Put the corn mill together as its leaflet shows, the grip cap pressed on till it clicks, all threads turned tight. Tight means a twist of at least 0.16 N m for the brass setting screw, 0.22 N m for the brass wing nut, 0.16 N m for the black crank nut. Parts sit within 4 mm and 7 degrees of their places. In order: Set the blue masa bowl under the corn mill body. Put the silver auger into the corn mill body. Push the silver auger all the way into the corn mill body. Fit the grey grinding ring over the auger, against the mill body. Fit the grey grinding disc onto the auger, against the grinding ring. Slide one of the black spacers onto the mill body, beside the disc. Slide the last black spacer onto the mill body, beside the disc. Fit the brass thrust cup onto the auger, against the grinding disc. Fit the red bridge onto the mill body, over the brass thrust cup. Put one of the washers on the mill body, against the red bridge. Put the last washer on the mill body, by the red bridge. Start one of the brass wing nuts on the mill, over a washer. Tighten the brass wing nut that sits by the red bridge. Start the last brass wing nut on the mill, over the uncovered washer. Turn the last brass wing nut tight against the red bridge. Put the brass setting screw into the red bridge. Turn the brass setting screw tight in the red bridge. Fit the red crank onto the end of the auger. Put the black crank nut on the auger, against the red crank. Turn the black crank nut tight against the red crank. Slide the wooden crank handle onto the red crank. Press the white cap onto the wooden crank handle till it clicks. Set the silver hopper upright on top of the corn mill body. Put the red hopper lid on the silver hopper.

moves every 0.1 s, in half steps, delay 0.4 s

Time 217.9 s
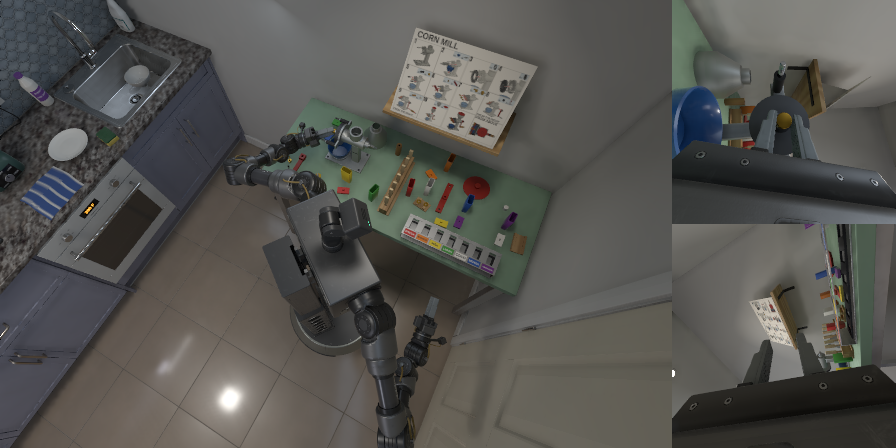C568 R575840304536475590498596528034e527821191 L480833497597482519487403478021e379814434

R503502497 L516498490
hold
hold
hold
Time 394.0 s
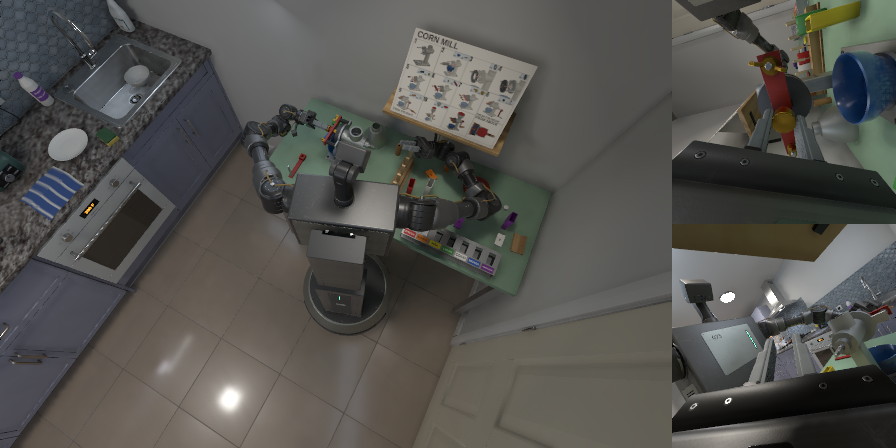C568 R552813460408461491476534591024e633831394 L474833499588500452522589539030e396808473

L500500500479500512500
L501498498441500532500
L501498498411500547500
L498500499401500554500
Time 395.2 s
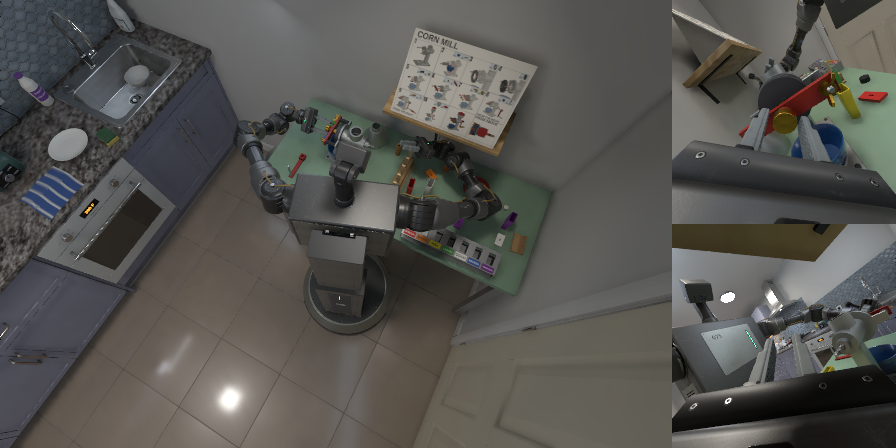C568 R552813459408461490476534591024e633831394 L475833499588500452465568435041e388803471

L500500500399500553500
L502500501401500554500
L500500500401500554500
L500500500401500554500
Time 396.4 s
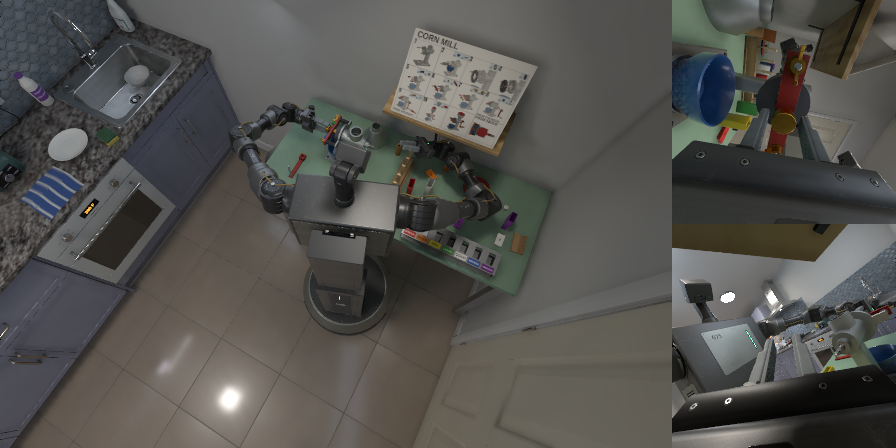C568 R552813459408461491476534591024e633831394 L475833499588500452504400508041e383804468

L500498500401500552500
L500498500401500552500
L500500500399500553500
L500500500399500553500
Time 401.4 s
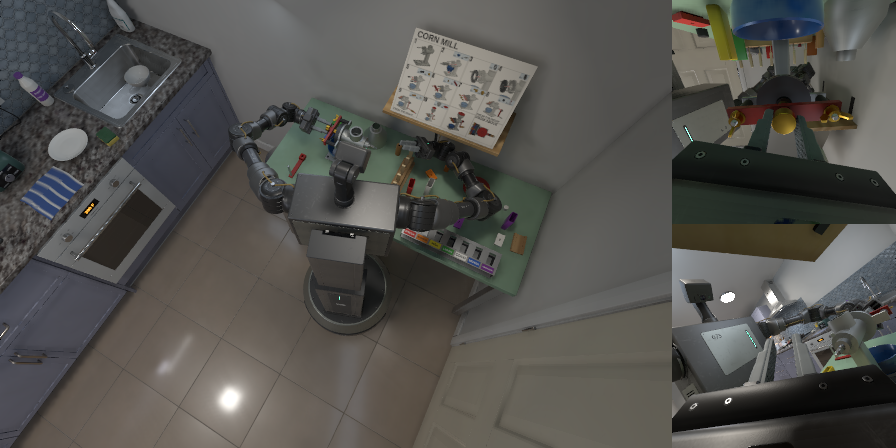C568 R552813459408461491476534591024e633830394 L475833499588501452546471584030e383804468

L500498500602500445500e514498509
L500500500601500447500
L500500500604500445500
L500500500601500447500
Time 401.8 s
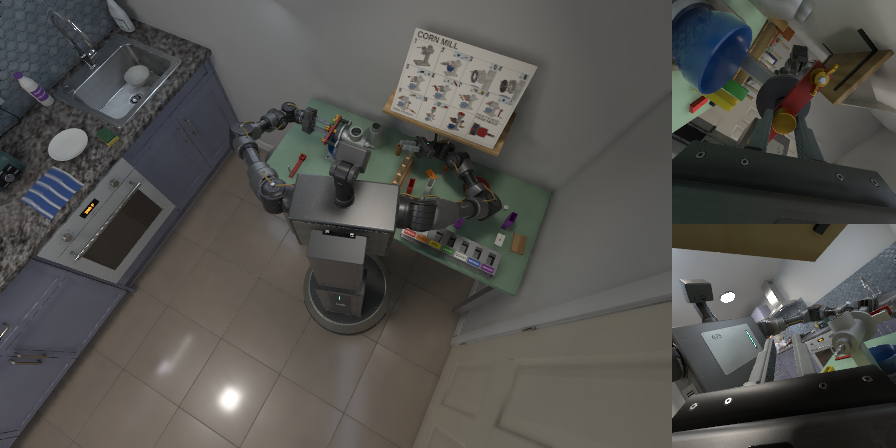C568 R552813459408461491476534591024e633830394 L475833499588500452517406531030e383803468

L500500500601500447500
L500500500603500447500
L500500500601500447500
L500500500604500445500
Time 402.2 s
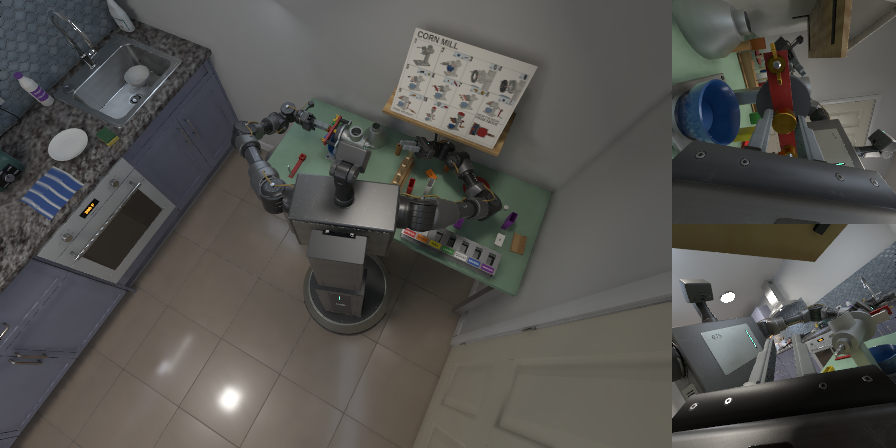C568 R552813459408461491476534591024e633830394 L475833499588500452479410462030e386802470

L500500500601498447500
L500500500603500447500e517506506
L500500500601500447500e509500505
L500500500601498447500e500498500
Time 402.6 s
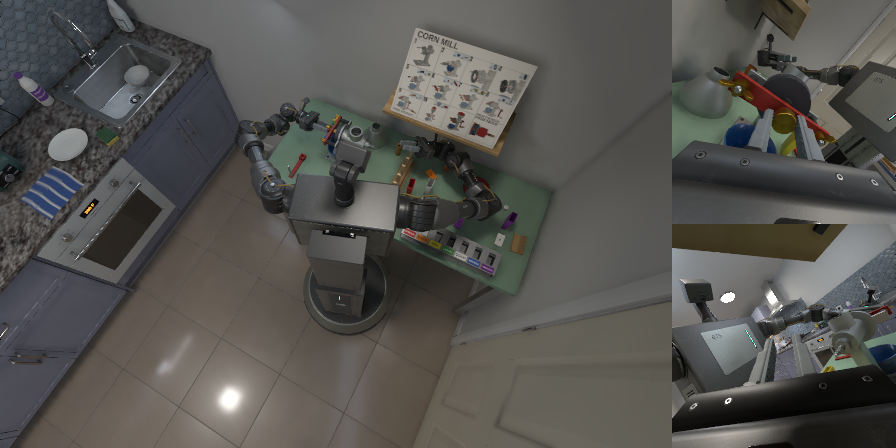C568 R552813459408461491476534591024e633830394 L475833499588500452454470416030e390804471

L498500499601500447500e500498500
L498500499601500447500e496498499
L497500501604500445500e498500499
L497500501604500445500e506504502
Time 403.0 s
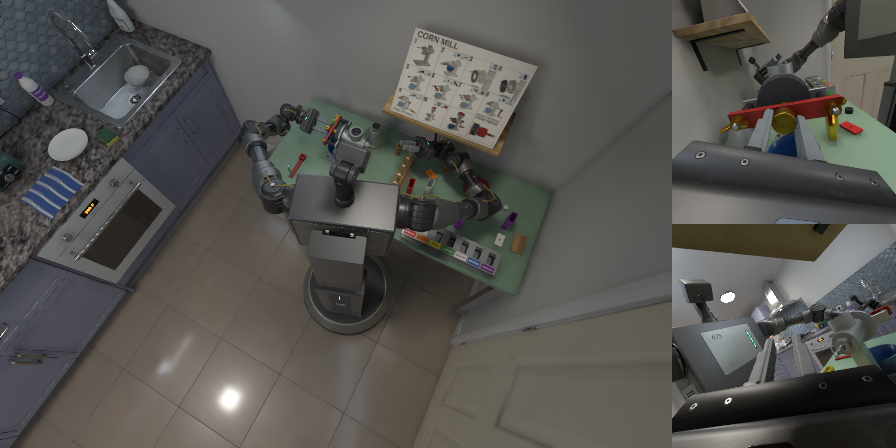C568 R552813459408461490476534591024e633831394 L475833499588500452458549423030e393805473

L497500501604500445500e510504503
L497500501603500447500
L497500501581500457500e510504503
L497498501543500478500
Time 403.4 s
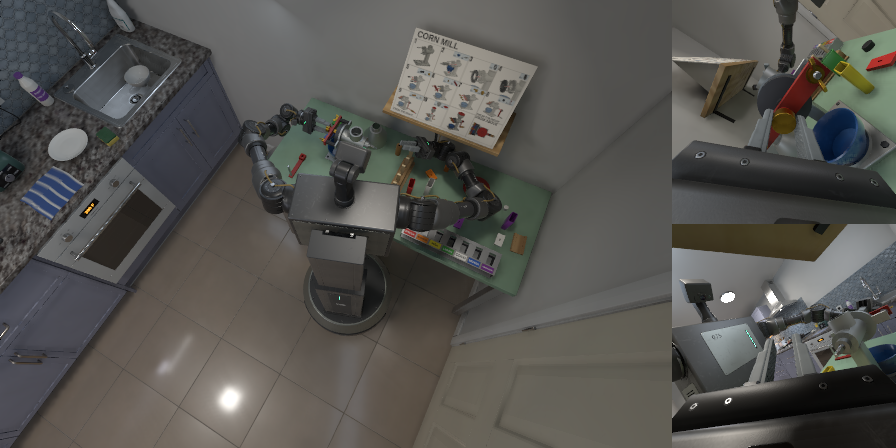C568 R552813459408461490476534591024e633830394 L475833499588500452488597478030e393805473

hold
hold
L497498501499500502511
hold
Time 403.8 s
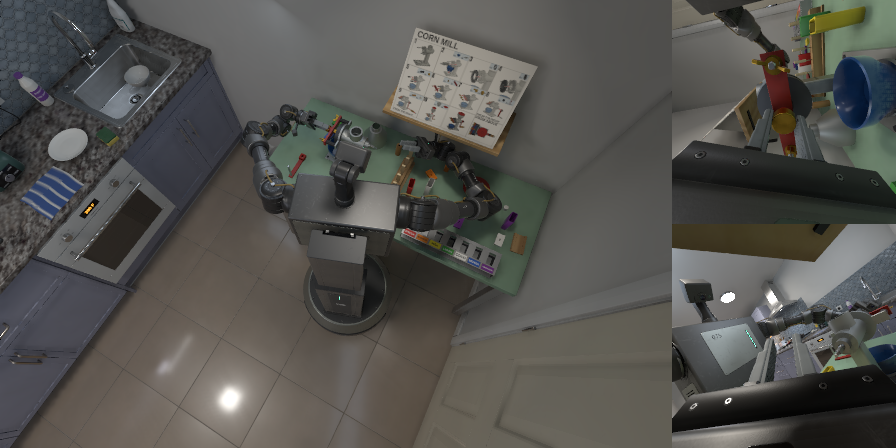C568 R552813459408461491476534591024e633830394 L475833499588500452521590538030e396807473

hold
hold
L500502500492498504500
L502500501460498521500
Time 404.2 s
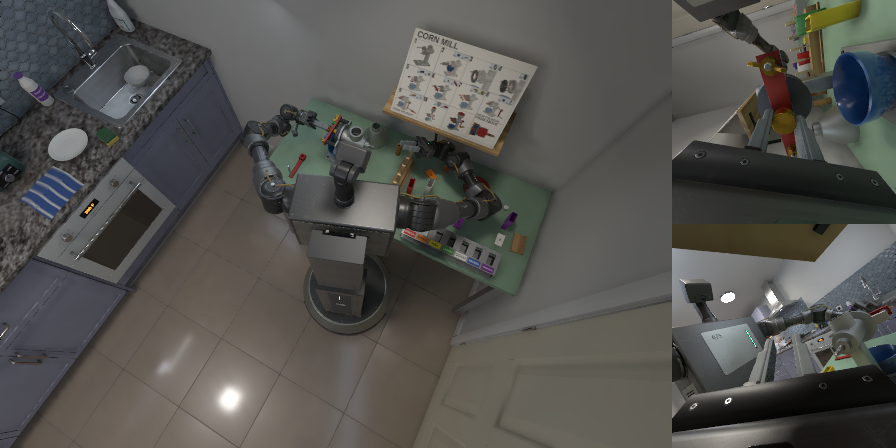C568 R552813459408461491476534591024e633830394 L475833499588500452522589540034e396807473

L500500500424500541500
L501498498404500551500
L501500498399500553500
L500500500399500553500
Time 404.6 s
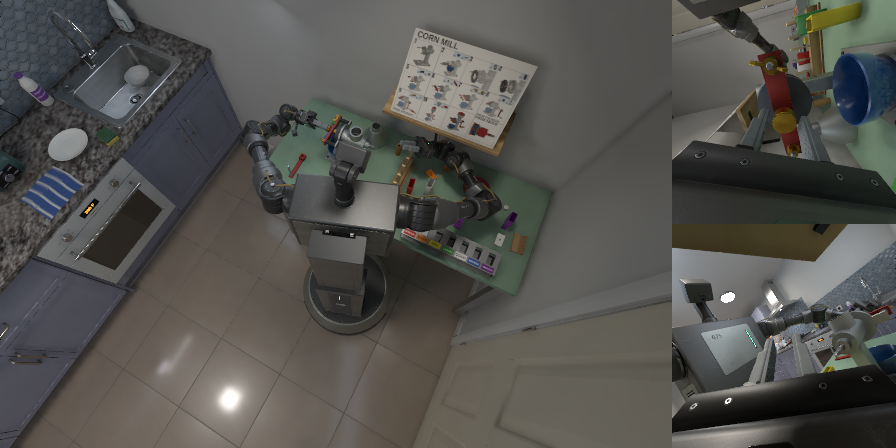C568 R552813459408461490476534591024e633830394 L475833499588500453519591537041e395806473

L500500500399500553500
L499500502401500552500
L500500500399500553500
L498500499399500553500
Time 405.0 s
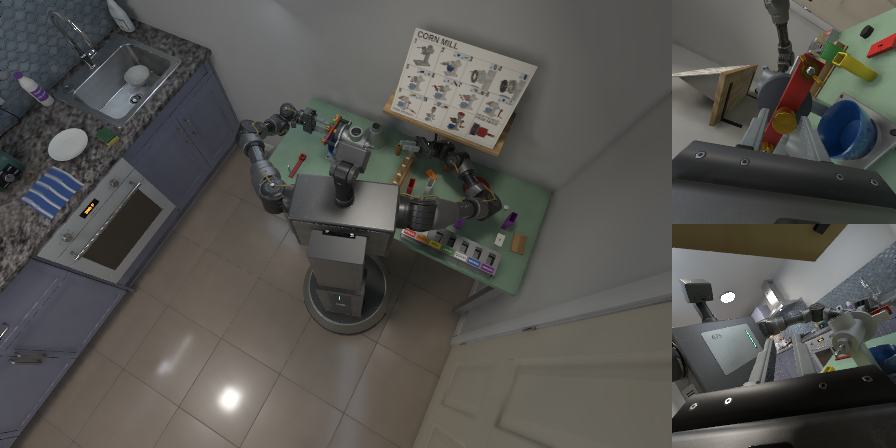C568 R552813459408461490476534591024e633830394 L475833499588500452484595471041e391804472

L498498499401500554500
L500500500401500554500
L500500500401500554500
L500500500399500553500
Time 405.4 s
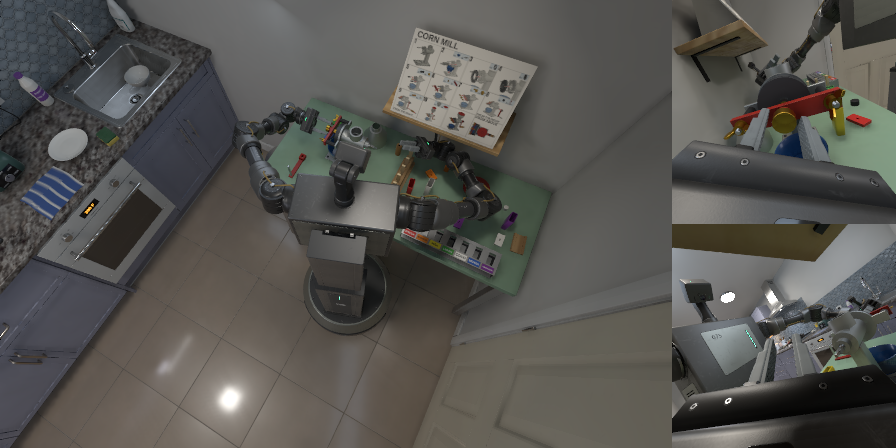C568 R552813459408461491476534591024e633830394 L475833499588500452457542420041e387803470

L500500500401500554500
L500500500401498554500
L500500500401498554500
L500500500401500554500
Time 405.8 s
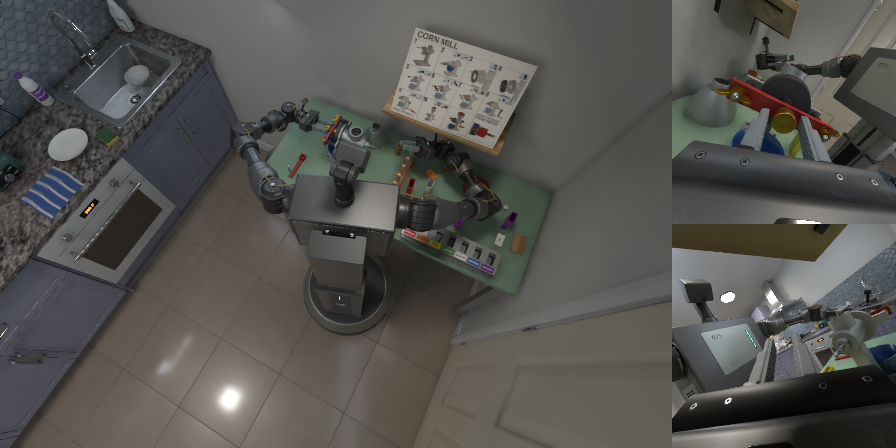C568 R552813459408461490476534591024e633830394 L475833499588500452455465418041e384803469

L500500500399500553500
L500500500399500553500
L500500500399500553500
L500498500401500552500
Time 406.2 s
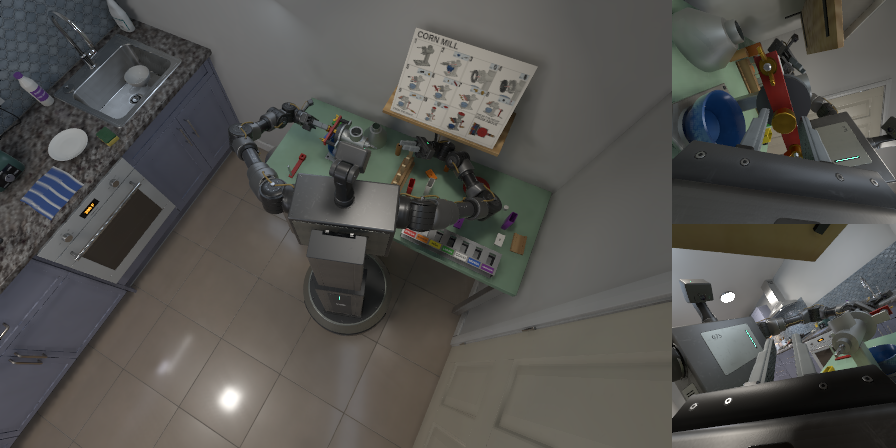C568 R552813459408461490476534591024e633830394 L475833499588500453477413457041e383803468

L500500500401500554500
L501500498401500552500
L501500498399500553500
L500500500399500553500
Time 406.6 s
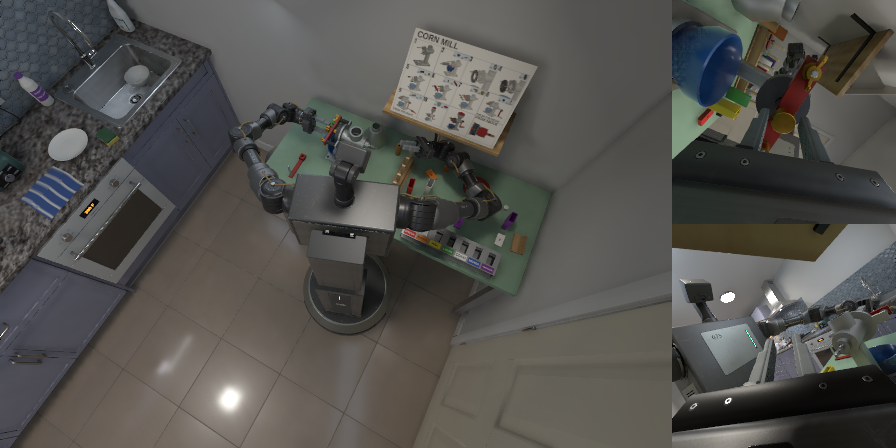C568 R552813459408461490476534591024e633830394 L475833499588500453518408534041e383805468

L500500500401500552500
L500500500401500552500
L501500498399502553500
L500498500399502553500
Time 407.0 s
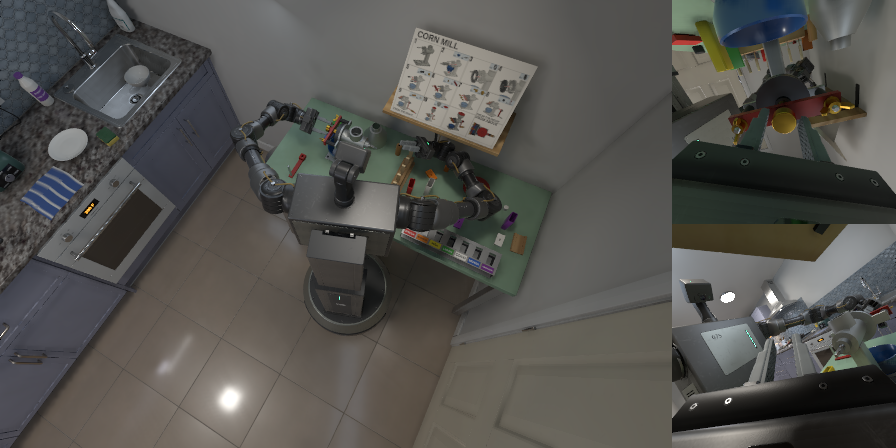C568 R552813459408461490476534591024e633830394 L475833499588500453544464582041e385807468

L500498500399500552500
L500500500401500552500e513502504
L501500498401500554500e504500501
L501498498401500554500e500498500
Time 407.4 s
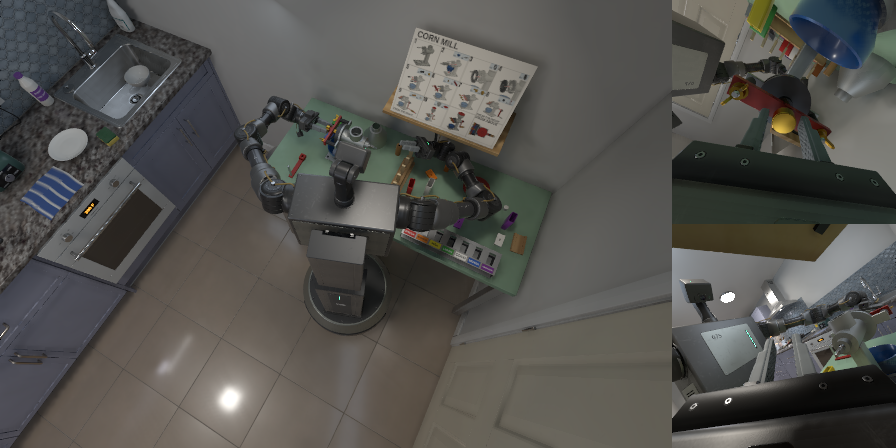C568 R552813459408461490476534591024e633830394 L475833499588500453543542580041e389808470

L501498498399500553500e500500500
L500502500399500552500e500500500
L500500500399500553500e500500500
L500500500399500553500e502498501
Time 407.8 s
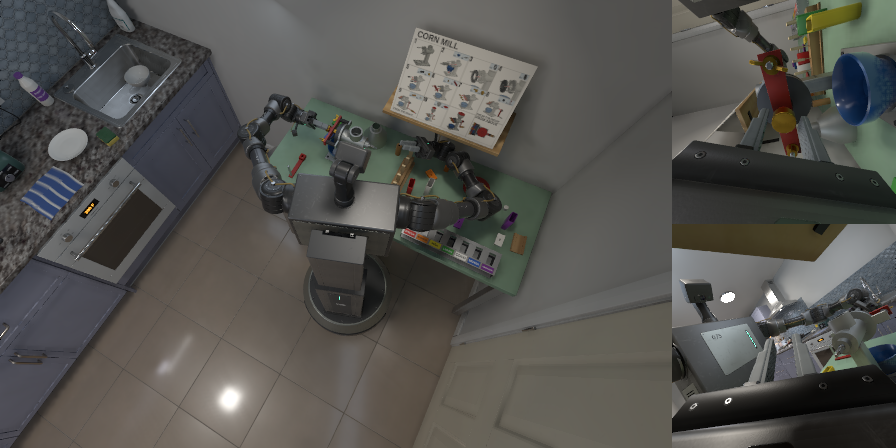C568 R552813459408461491476534591024e633831394 L475833499588501453515594530041e393809471

L500500500397500553500e508500502
L500500500399500553500
L500500500404500551500e513500504
L503498499427500537500
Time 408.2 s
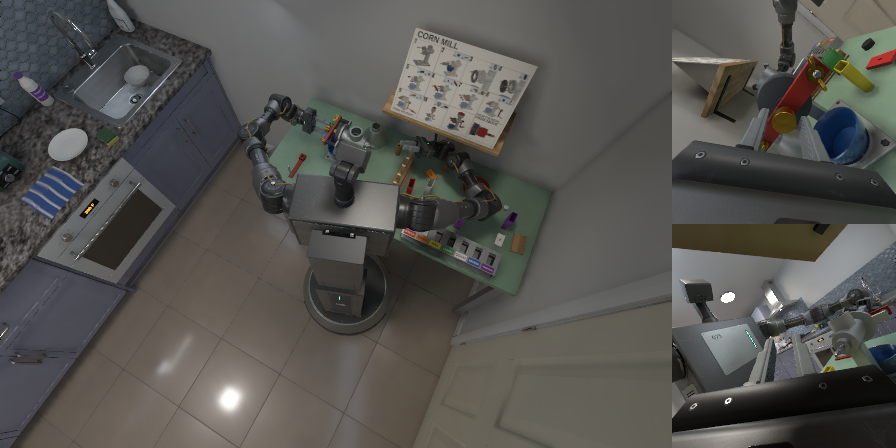C568 R552813459408461491476534591024e633831394 L475833499588501452479590462041e393809471

L501500496457500522500
L501500498482500511500
L500500500
hold
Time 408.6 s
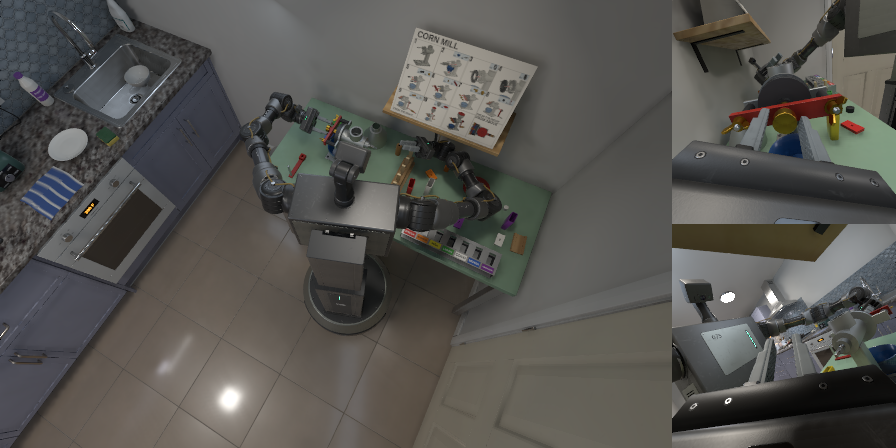C568 R552813459408461491476534591024e633830394 L475833499588500452457541420041e395808473

hold
hold
L501500498500500500460
hold
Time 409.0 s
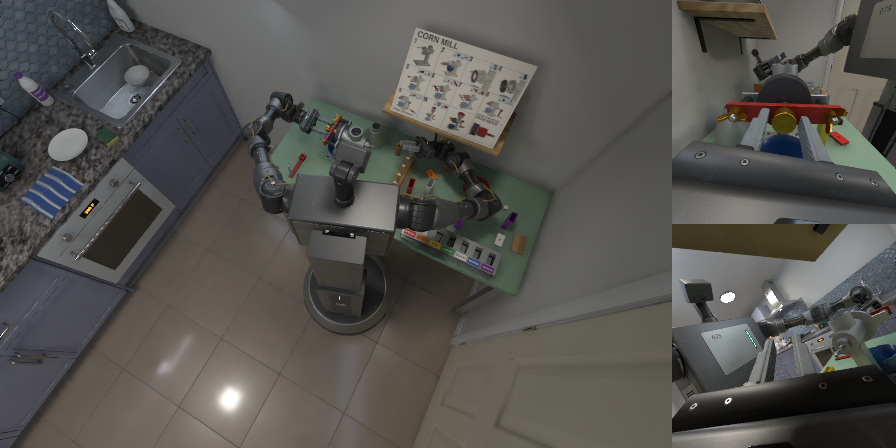C568 R552813459408461491476534591024e633830394 L475833499588500452453520414041e397809473

hold
hold
L500500500521500488500
L500500500559500467500
L500500500591500452500
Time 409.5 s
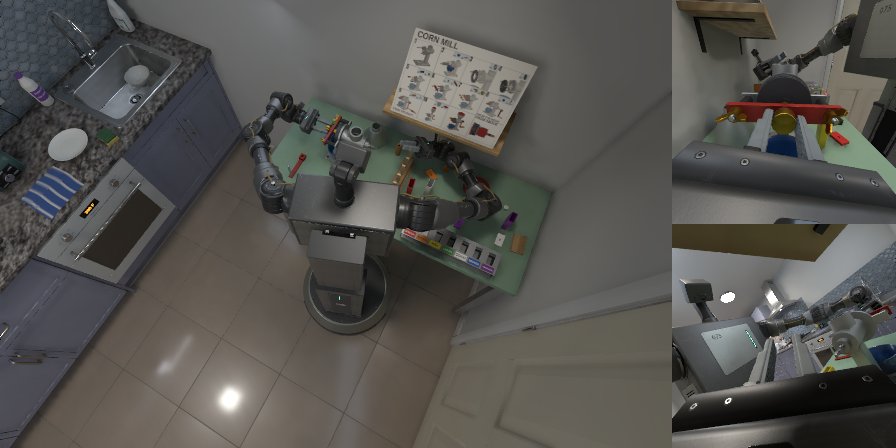C568 R552813459408461491476534591024e633830394 L475833499588500452453520414031e397809473

L500500500601500447500
L500500500603500447500
L500500500603500447500
L500500500601500447500
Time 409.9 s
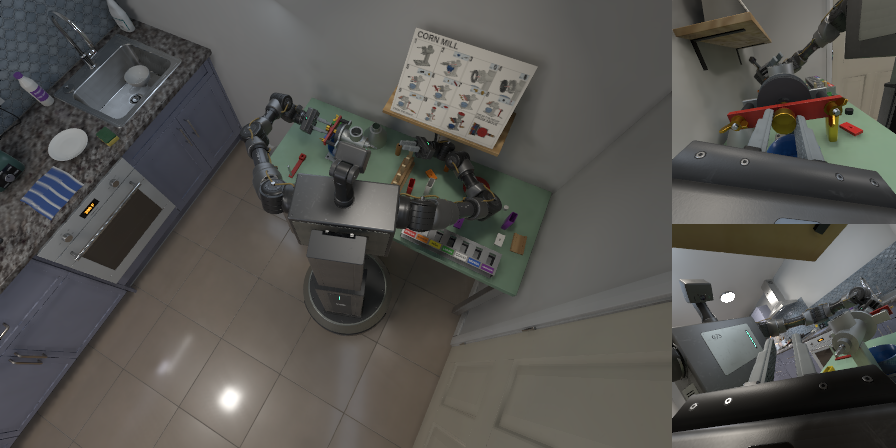C568 R552813459408461490476534591024e633830394 L475833499588500453458547423030e396809472

L500500500601500447500
L500500500603500447500
L500500500603500447500
L500500500603500447500
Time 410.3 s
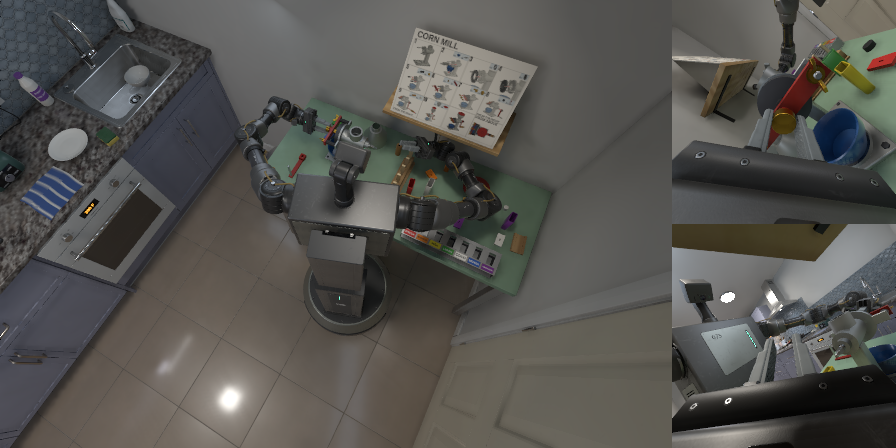C568 R552813459408461490476534591024e633830394 L475833499588500453488596477030e390809470

L500500500603500447500
L500500500603498447500
L500500500603498447500
L500500500603498447500
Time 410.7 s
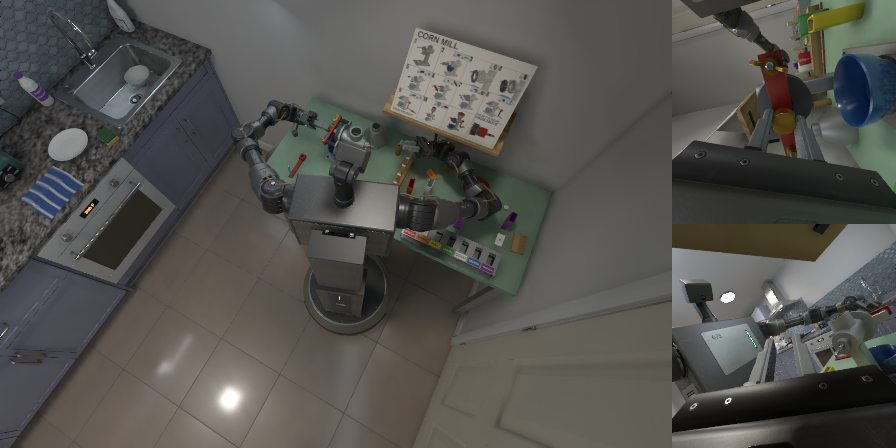C568 R552813459408461490476534591024e633830394 L475833499588499452525586545030e386807469

L500500500603498447500
L499500502603498447500
L499500502601498447500
L499500502601498447500
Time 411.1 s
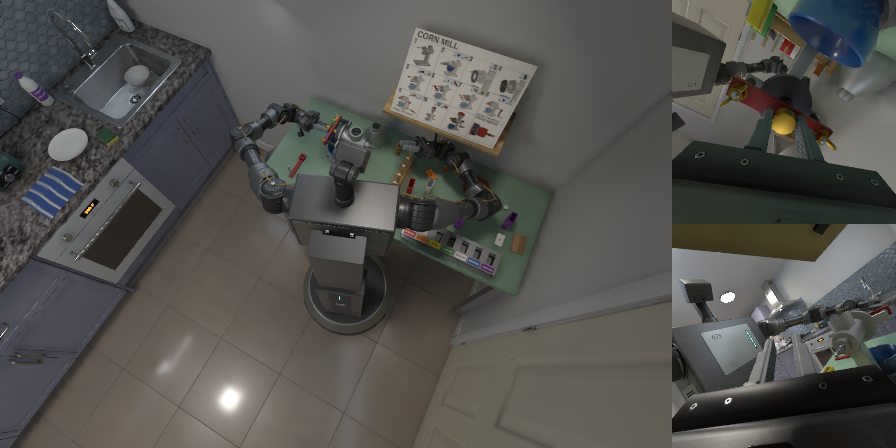C568 R552813459408461491476534591024e633830394 L475833499588499452547521586030e384806468

L499500502601498447500
L497500501601498447500
L497500501602498445500
L497500501602500445500e514498509
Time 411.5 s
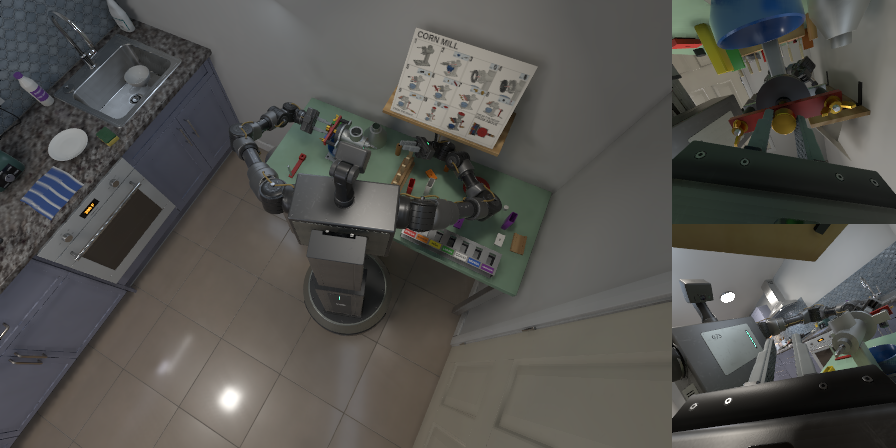C568 R552813459408461490476534591024e633830394 L475833499588500452540443572030e383804468

L497500501602500445500
L497500501604500445500
L499500502601500447500
L497500501601500447500
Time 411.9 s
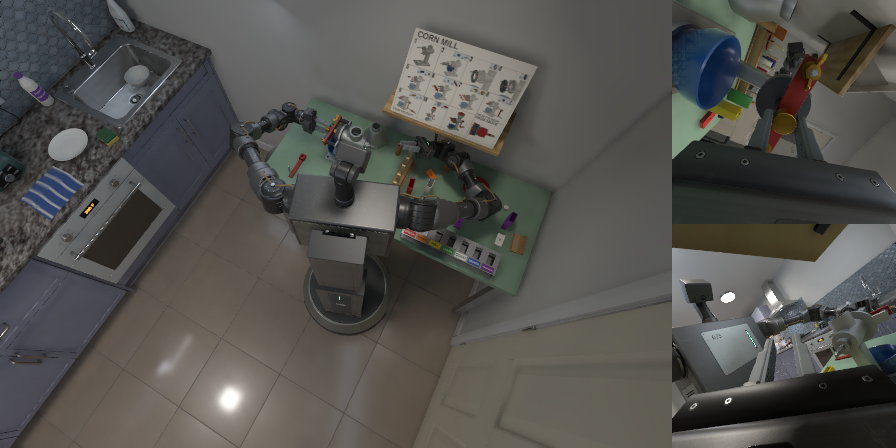C568 R552813459408461491476534591024e633830394 L475833499588500452508401514030e384803469

L497498501603500447500
L497498501603500447500
L497498501604500445500
L497498501602500445500
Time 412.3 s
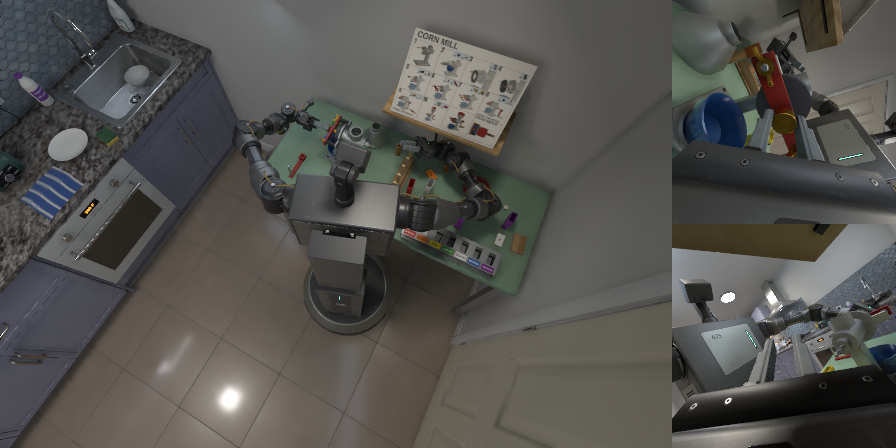C568 R552813459408461491476534591024e633830394 L475833499588500452471421447030e387802470

L497498501602500445500e517510506
L497498501602500445500e508506502
L497498501601500447500e502500501
L497498501602500445500e500502500
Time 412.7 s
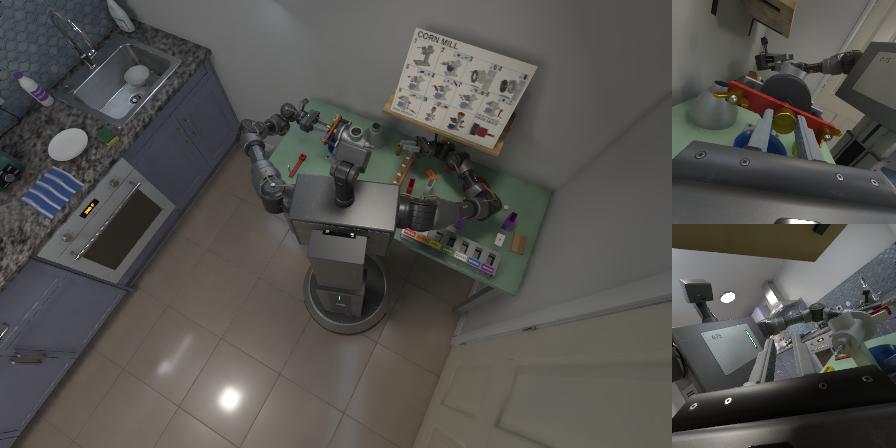C568 R553813459408461491476534591024e633831394 L475833499588500452453489413030e391803472

L497498501602500445500e498502499
L497498501602500445500e500502500
L497498501601500447500e502500501
L497498501604500445500e508504502
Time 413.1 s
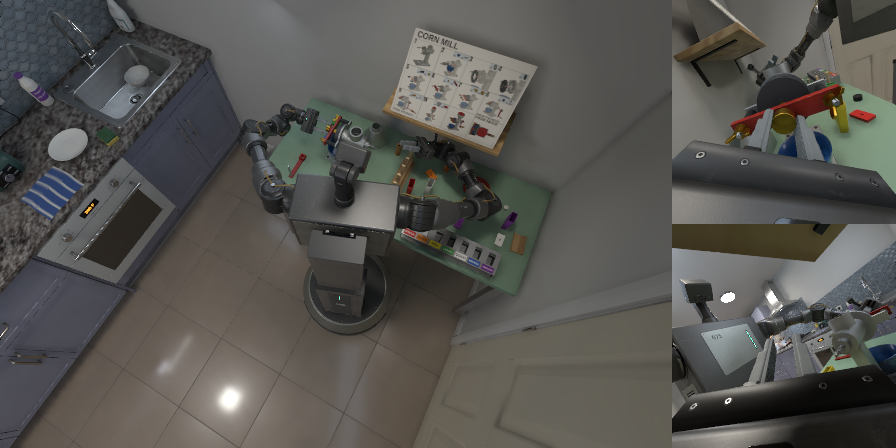C568 R552813459408461490476534591024e633831394 L475833499588500452464565433030e394805473

L497500501604500445500
L497500501581500457500e512510502
L497500501543500478500
hold
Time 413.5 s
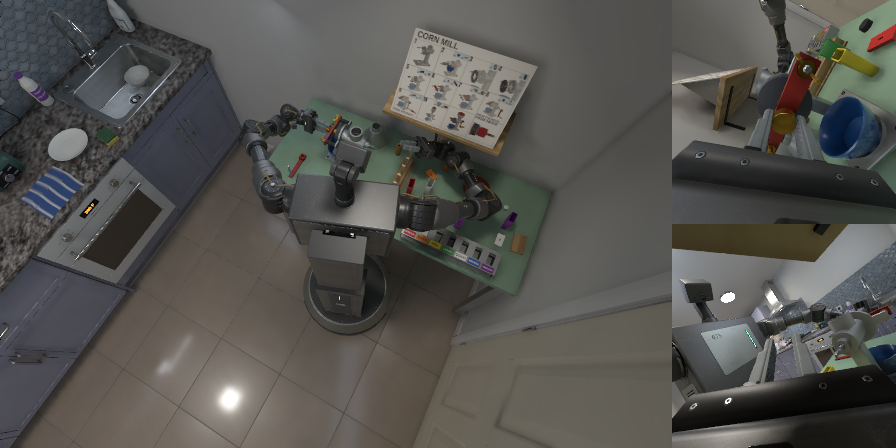C568 R552813459408461491476534591024e633830394 L475833499588500453497600495030e394805473

hold
hold
L497500501499500502511
hold
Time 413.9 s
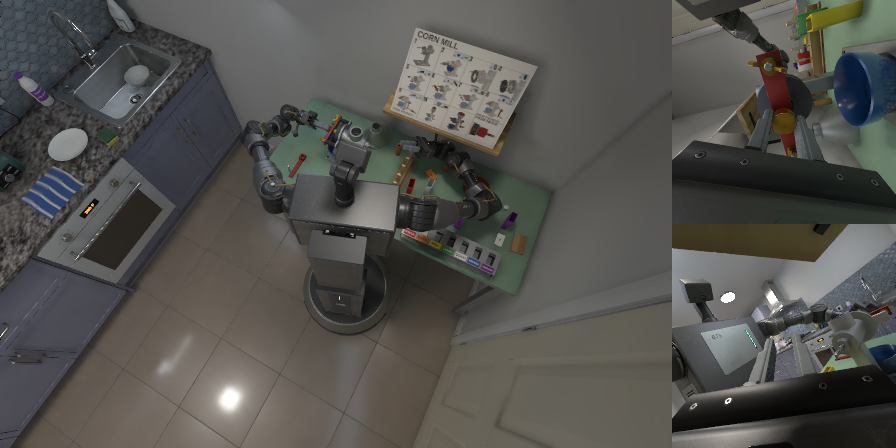C568 R552813459408461490476534591024e633830394 L476833499588500452522589540030e396807473

hold
hold
L500500500477500512500
L500500500437500532500
L500500500406500550500
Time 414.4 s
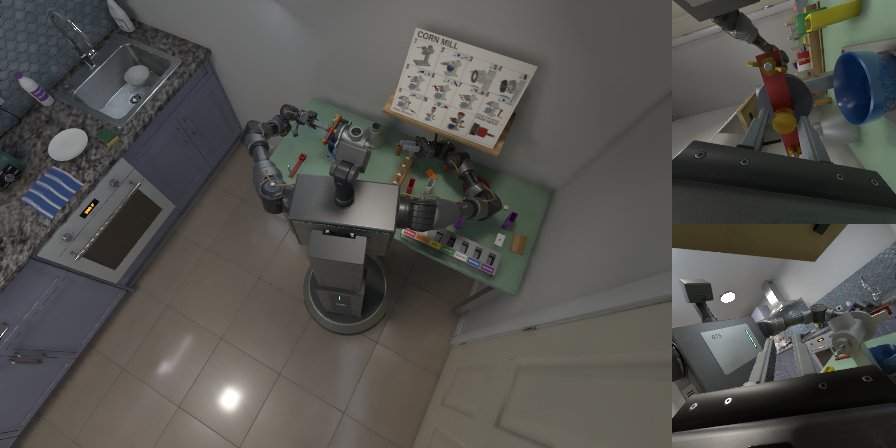C568 R552813459408461490476534591024e633830394 L475833499588500452522589540041e396807473

L498498499396500557500
L500498500396500557500
L500498500396498555500
L500500500396498557500
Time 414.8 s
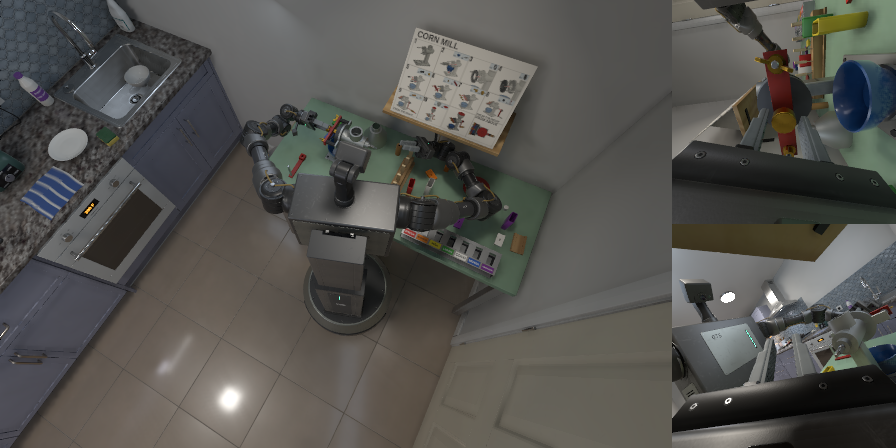C568 R552813459408461490476534591024e633830394 L475833499588500452513596523041e394806473

L500500500396500557500
L500500500396500555500
L500500500396500555500
L500500500396500555500
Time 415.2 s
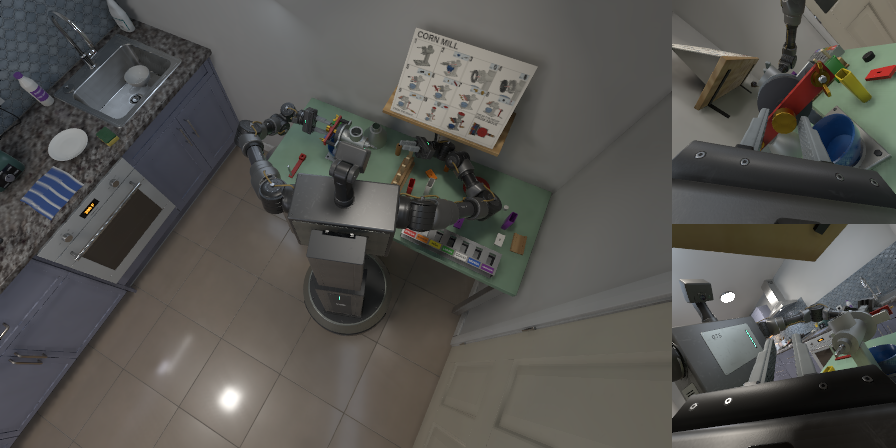C568 R552813459408461490476534591024e633830394 L475833499588500452474584452041e389803471

L500500500396500557500
L498500499396500557500
L500500500396500555500
L500500500396500557500
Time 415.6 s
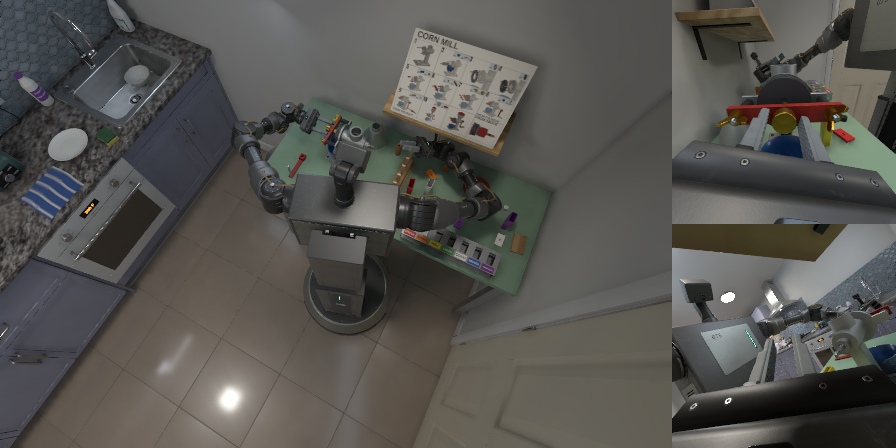C568 R552813459408461490476534591024e633830394 L475833499588500453454527415041e386802470

L500500500396500557500
L500498500396500557500
L501500498396498557500
L500500500396498557500
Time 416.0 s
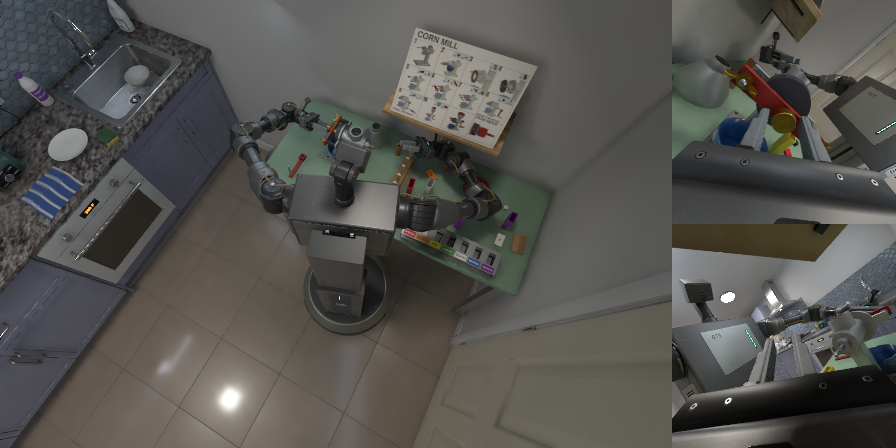C568 R552813459408461490476534591024e633830394 L475833499588500452462438431041e383803468

L498500499396500555500
L500500500394500554500
L500500500396500555500
L500500500396500555500
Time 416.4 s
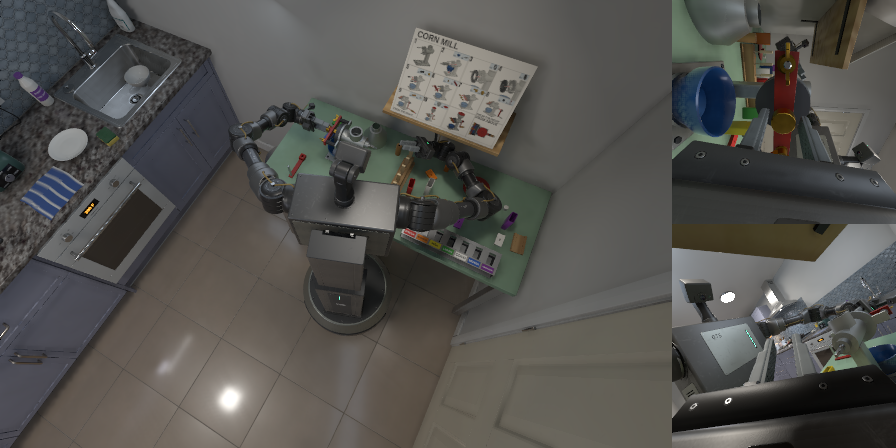C568 R552813459408461490476534591024e633830394 L475833499588500453497400494041e383804468

L500498500396500555500
L501500498396502557500
L500500500394502556500
L502500501394500556500
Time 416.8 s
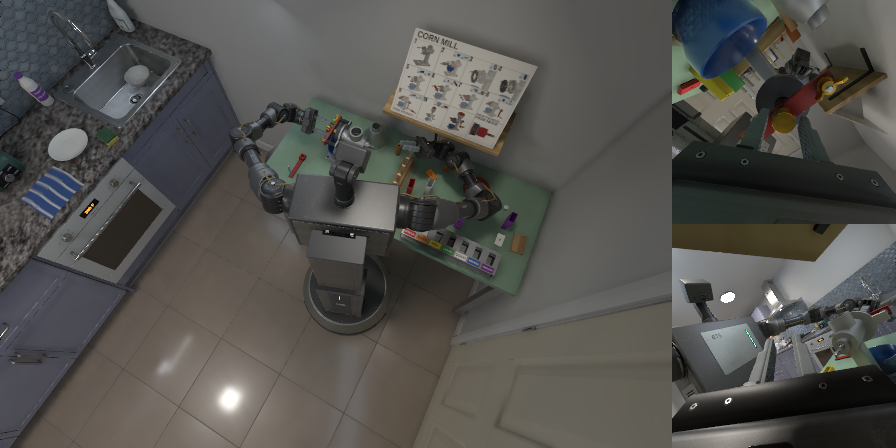C568 R552813459408461491476534591024e633830394 L475833499588500453533428561041e384806468

L500500500394500556500
L501500498396500555500
L501500498396500555500e520504511
L501500498416502544500e510498503
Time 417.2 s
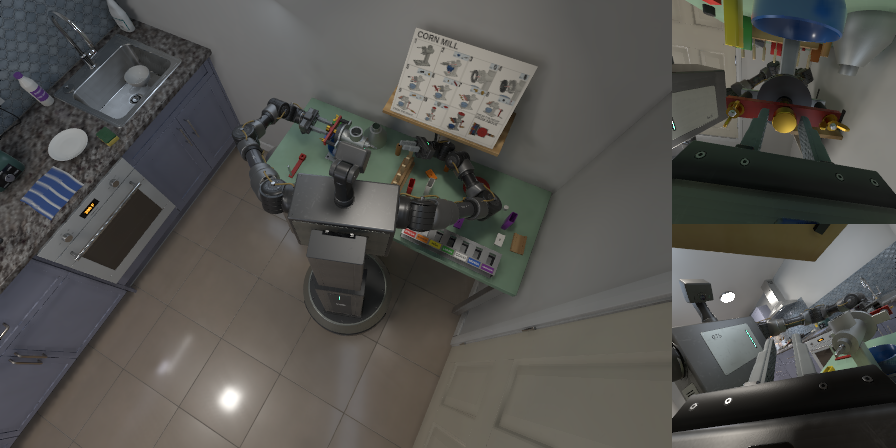C568 R552813459408461490476534591024e633830394 L475833499588500453547503588041e388808469

L500498500457502524500
L500498500487500506500
L500500500
hold
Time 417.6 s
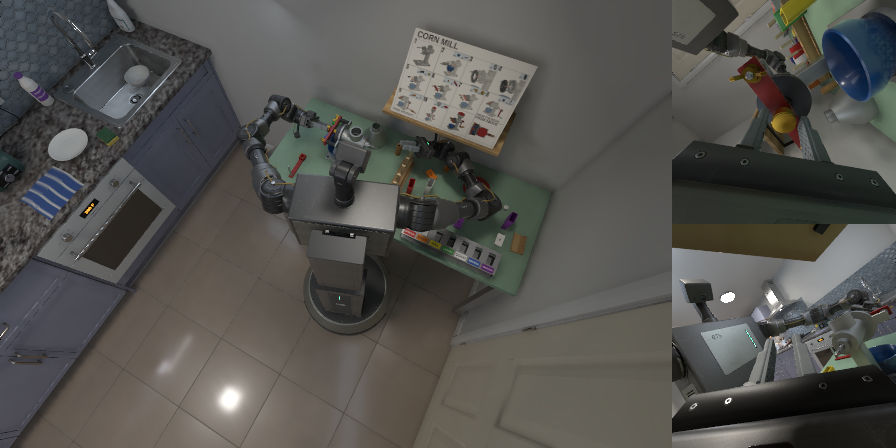C568 R552813459408461491476534591024e633830394 L475833499588500453530576557041e392809471

L500500500500500500500
L501500498490500505500
L503500499482500509460
hold
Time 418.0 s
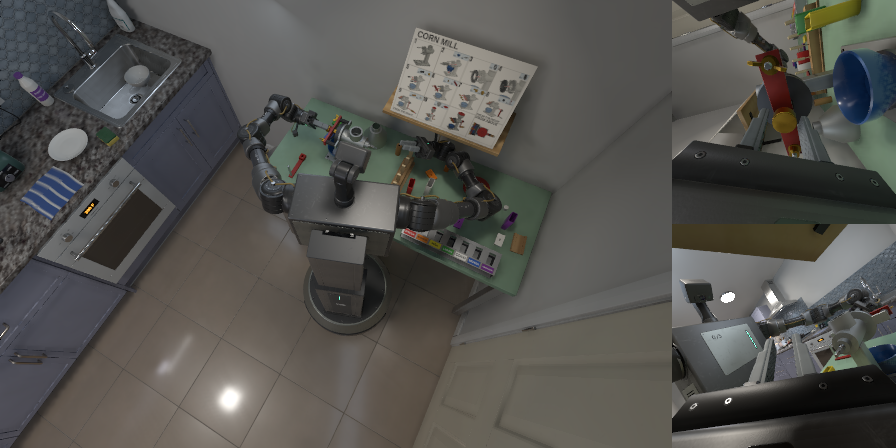C568 R552813459408461490476534591024e633831394 L475833499588500453522589541041e393809471

L501498498495500503500
hold
L501500498505500497500
L501500498540500481500
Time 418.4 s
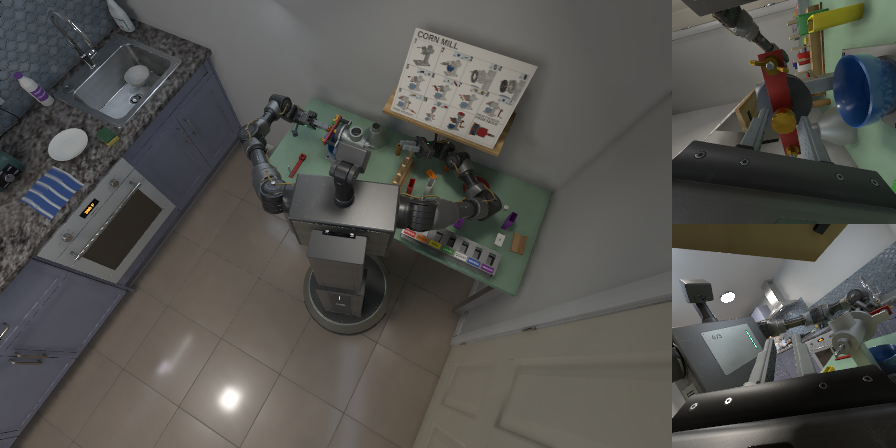C568 R552813459408461490476534591024e633831394 L475833499588500453519592535041e393810471

L500500500576500461500
L500500500596500449500
L500500500601500447500
L500500500601500448500
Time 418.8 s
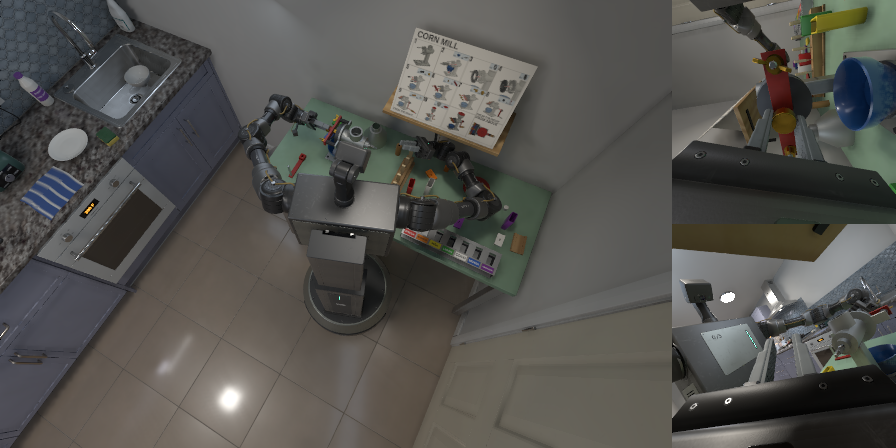C568 R552813459408461491476534591024e633831394 L475833499588500453519592534031e393810471

L500500500601500448500
L500500500601500448500
L500500500601498448500
L500500500601498448500
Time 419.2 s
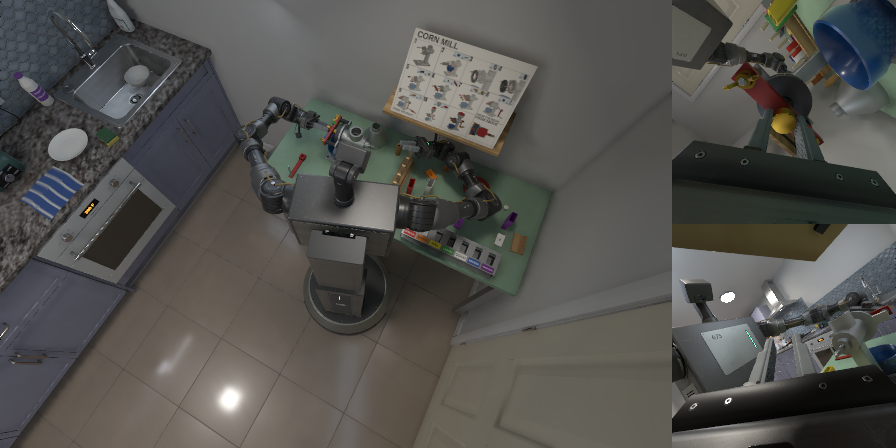C568 R552813459408461490476534591024e633831394 L475833499588499453542548577031e389809470

L500500500599500448500
L500500500599500448500
L500500500599498448500
L500500500601500447500
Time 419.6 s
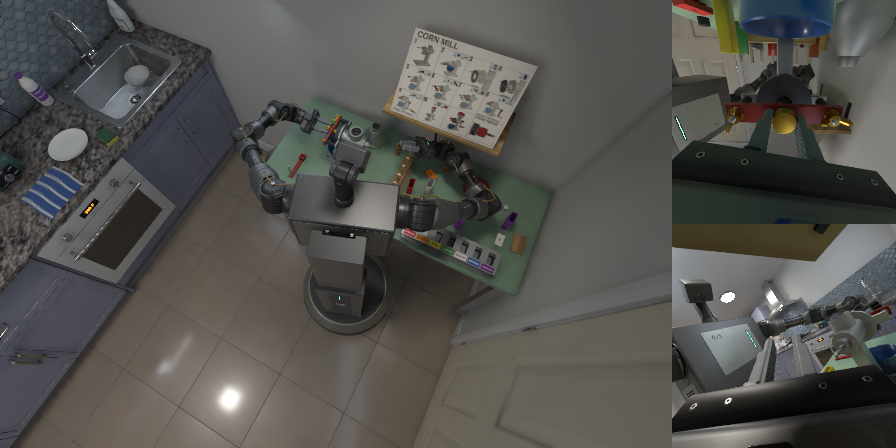C568 R552813459408461490476534591024e633831394 L475833499588500452546471584031e385807468

L499500502601500447500
L499500502601500447500
L499500502599498448500
L499498502599498448500
